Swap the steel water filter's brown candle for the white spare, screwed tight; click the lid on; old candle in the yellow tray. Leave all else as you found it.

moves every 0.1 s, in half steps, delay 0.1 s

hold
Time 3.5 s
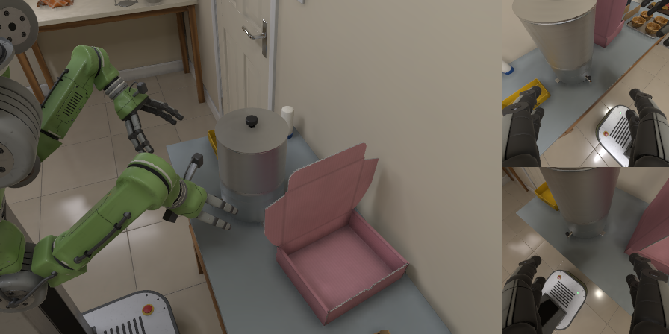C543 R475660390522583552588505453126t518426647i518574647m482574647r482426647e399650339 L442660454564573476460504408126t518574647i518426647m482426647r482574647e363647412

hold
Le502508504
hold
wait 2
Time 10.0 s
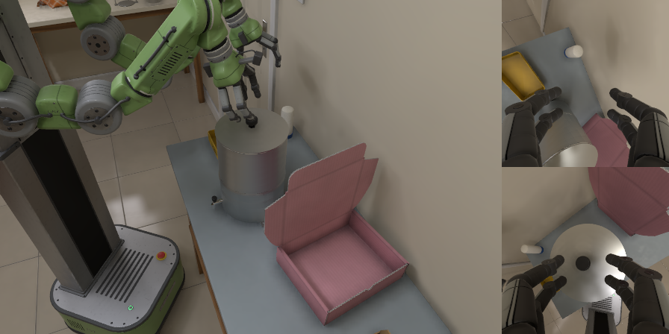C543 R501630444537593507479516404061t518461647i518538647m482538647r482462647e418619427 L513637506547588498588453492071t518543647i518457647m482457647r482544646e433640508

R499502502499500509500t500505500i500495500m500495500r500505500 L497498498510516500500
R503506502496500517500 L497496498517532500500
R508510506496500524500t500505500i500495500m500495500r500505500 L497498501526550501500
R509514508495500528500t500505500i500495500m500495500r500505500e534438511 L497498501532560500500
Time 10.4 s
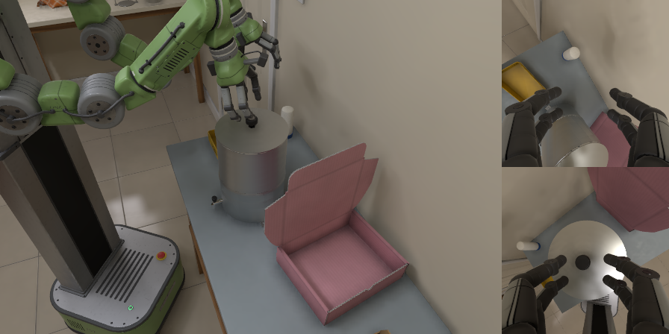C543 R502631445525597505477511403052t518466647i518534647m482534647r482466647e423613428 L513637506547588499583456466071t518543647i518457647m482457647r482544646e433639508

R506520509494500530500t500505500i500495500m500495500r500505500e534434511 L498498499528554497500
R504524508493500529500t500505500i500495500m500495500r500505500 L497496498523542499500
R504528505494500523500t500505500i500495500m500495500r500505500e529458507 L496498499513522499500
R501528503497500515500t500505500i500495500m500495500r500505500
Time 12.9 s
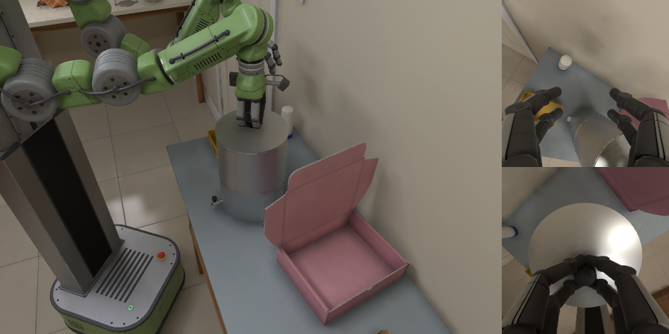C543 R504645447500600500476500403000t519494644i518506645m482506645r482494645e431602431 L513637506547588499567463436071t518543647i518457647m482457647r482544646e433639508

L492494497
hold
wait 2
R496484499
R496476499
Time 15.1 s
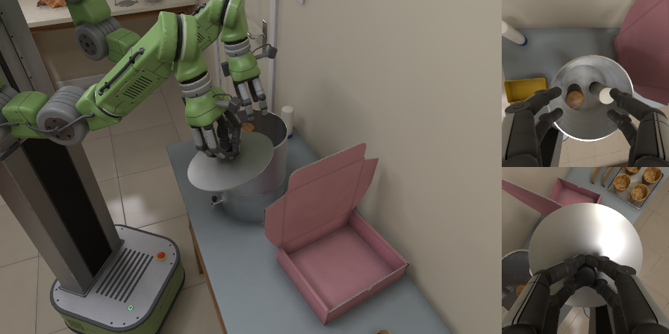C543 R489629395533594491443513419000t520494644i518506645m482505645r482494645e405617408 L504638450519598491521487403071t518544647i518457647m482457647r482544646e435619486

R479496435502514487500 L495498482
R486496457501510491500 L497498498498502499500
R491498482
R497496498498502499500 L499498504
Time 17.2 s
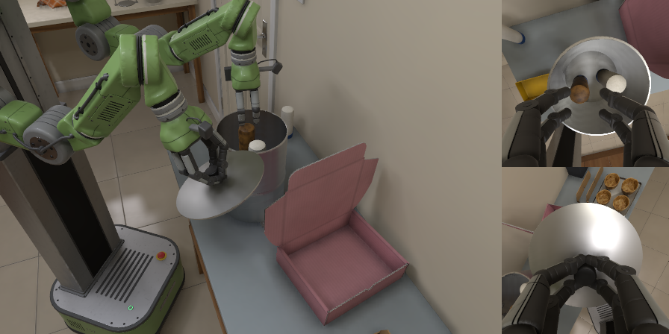C543 R485628382541591489436520426000t520495644i518506645m482505645r482494645e402621404 L501645455503600498506498400039t518527646i518472646m482472646r482528646e436612488

L495536511504504505500t500498500i500503500m500503500r500498500
L496536507t500488497i500516495m500516495r500484495
L497532505t500499500i500501500m500501500r500499500
L496524502500500500500t500493498i500511497m500511497r500489497
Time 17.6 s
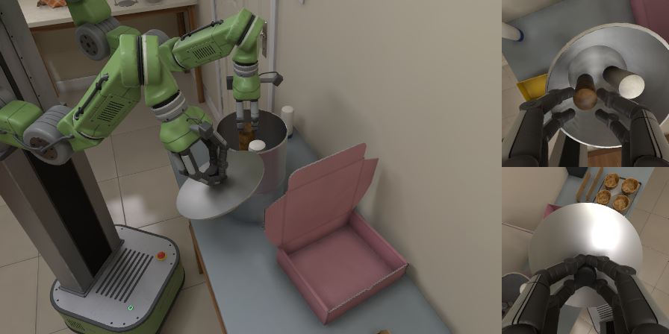C543 R485629382541591489436520426000t520495644i518506645m482505645r482494645e402621404 L501652456500600500504500400023t518520645i518481644m482481644r482519644e436616488

L497516501t500506502i500493503m500493503r500507503
L499514502m500494502r500508503
L498514503i500493502m500493502r500510504
L501504503500500500500m500496501r500506502
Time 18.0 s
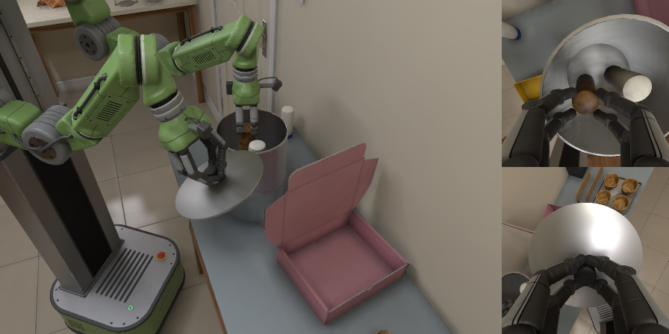C543 R485628382541591489436520426000t520495644i518506645m482505645r482494645e402621404 L501655456500600500504500400030t518523646i518478646m482479646r482523646e436619488

Lm500496501r500501501
L496498502r500499500
L496498502t500497500i500503500m500498500r500496499
Lt500492500i500508500m500499500r500491499
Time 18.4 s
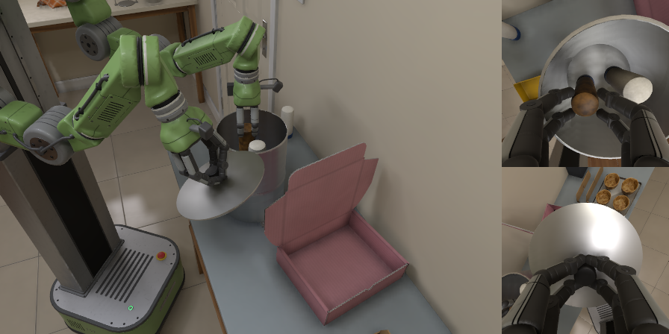C543 R485629382541591489436520426000t520495644i518506645m482505645r482494645e402621404 L501655456500600501504501400032t518524647i518476646m482477646r482525647e436619488

L498500503498498499500t500497499i500504499m500504499r500494498
L498502503498486499500t500488495i500519493m500521493r500480493
L498502503500470500500t500476487i500535480m500539480r500463480
L496500502500448500500t500468481i500544470m500548468r500453469
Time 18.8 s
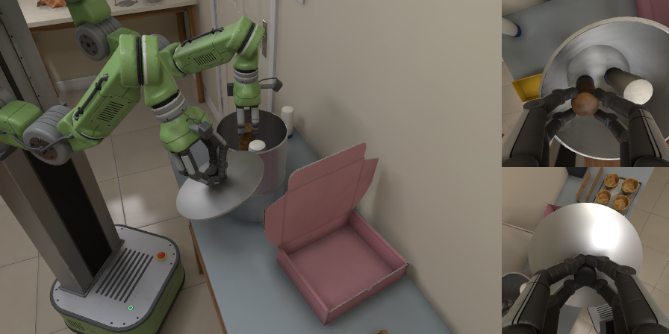C543 R485628382541591489436520426000t520495644i518506645m482505645r482494645e402621405 L501655456500600500511500401020t519518645i518482645m482479646r482521646e436619488

L497500501498426499500t500471483r500453468
L497498501498408499500t499473485r500452468
L497498501500398500500i500543470m500547468
L498498499500394500500t499475486
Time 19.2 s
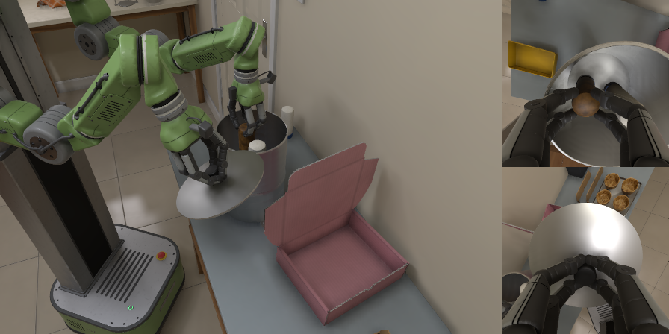C543 R485628382541591489436520426000t520495644i518506645m482505645r482494645e402621405 L501655457500600500564500423016t520514643i518483645m482480646r482521646e435617489

L498498499499392497500
L498498499499392497500
L501498498500394500500
L501498498500394500500
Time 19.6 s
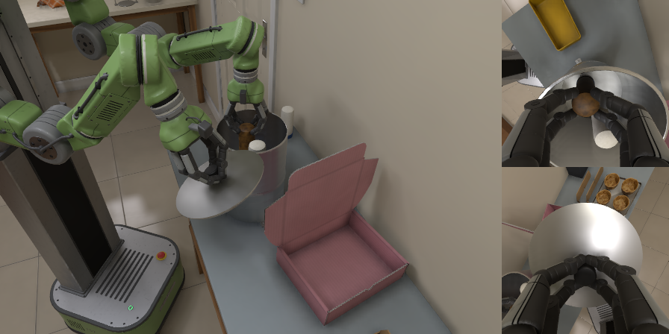C543 R485628382541591489436520426000t520495644i518506645m482505645r482494645e402621404 L500655457500600500600500494016t520514643i518483645m482480646r482521646e433612489

L501498498501392498500
L501498498501392498500
L503498499501394498500e500492500
L503498499501394498500e503500499
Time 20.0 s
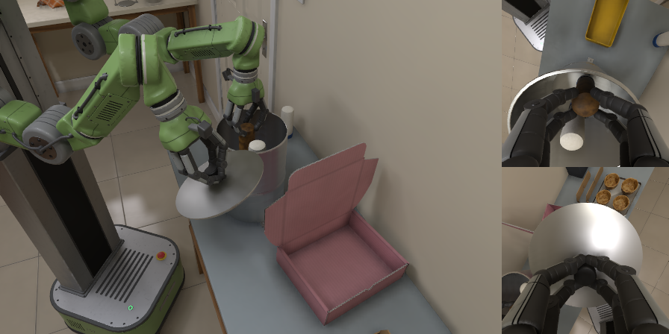C543 R485628382541591489436520426000t520495644i518506645m482505645r482494645e403621404 L500655456499600500573500568016t520514643i518483645m482480646r482521646e433607490

L503498499501392498500e503502499
L504498501501392498500t498476487r501452467e503502499
L503498502500392500500e503500499
L503498502500394500500e503500499
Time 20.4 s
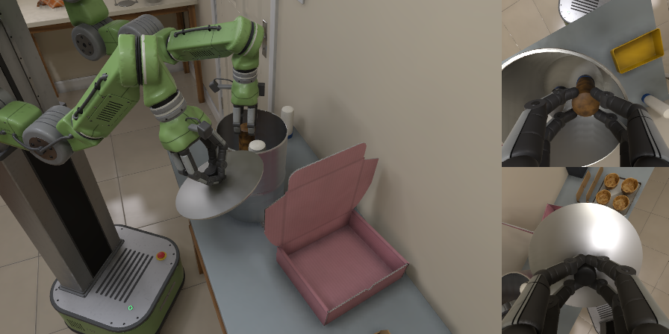C543 R485628382541591489436520426000t520495644i518506645m482505645r482494645e403621404 L500655456500600500500500600016t520514643i518483645m482480646r482521646e432607490

R501498503 L503498502501394498500e503498499
L502498504501392498500e504498498
L502498504500392500500e506502499
L502498504500394500500e506500499
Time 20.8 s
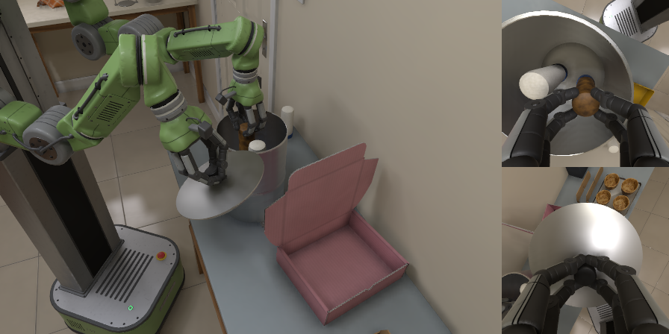C543 R485628382541591489436520426000t520495644i518506645m482505645r482494645e403621404 L500655456500600500421500561016t520514644i518483645m482480646r482521646e432607490

L501498506500394500500e503498499
L501498506500392500500i501543470m501547467r501452467e503498499
L499498504500392500500e503500499
L499498504500394500500e503500499
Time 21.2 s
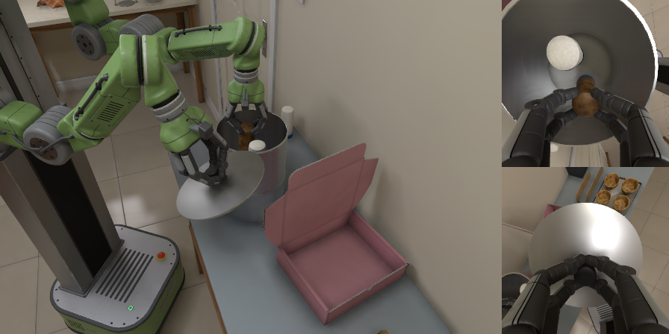C543 R486628382541591489436520426000t520495644i518506645m482505645r482494645e403621404 L501655456500600500401500484016t520514644i518483645m482480646r482521646e432606490

L499498504500394500500e503502499
L498498503500394500500e503500499
L498498503500392500500t498477488i501543470m501547467r501452468e503500499
L498498503500392500500i501543470m501547467r501452467
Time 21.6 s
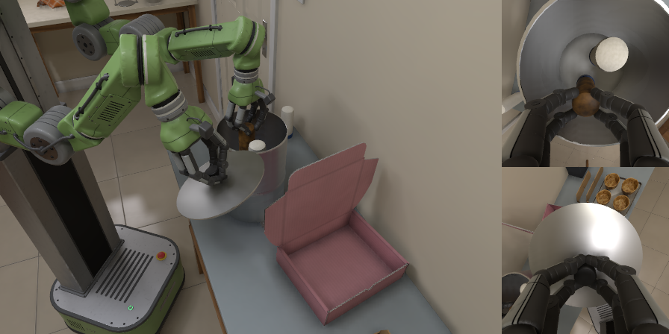C543 R486628382541591489436520426000t520495644i518506645m482505645r482494645e403621404 L501655456500600500435500424016t520514644i518483645m482480646r482521646e432607490

Re503498499 L498498503500396500500i501543470m501547467r501452468e503498499
L496498502500414500500i501543470m501547467r501453468
L497500501500436500500i501543469m501547466r501453467
L497500501498464499500i501543470m501547466r501452467
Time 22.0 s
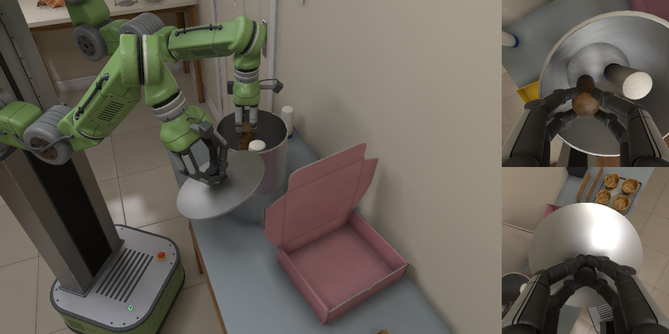C543 R486628382541591489436520426000t520495644i518506645m482505645r482494645e402621405 L501655456500600500500500400016t520514644i518483645m482480646r482521646e432606490

Li501543469m501547466r501453467
Li501543469m501547466r501453467
Li501543470m501547466r501452467
L497498501500500500500t499482492i501535479m501538477r501461478
Lt499494498i501513495m501515495r501485495
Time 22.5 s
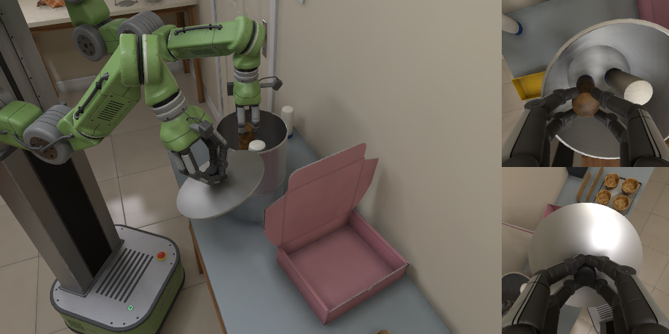C543 R486628382541591489436520426000t520495644i518506645m482505645r482494645e402621405 L501655456500600500510500401016t520515644i518483645m482480645r482521646e432605490

L497496501t500501500i500499500m500499500r500501500
L497494501t500501500m500499500
L497492501500502500500t500502500i500498500m500498500r500502500
L497488501500514500500i500498500r500502500
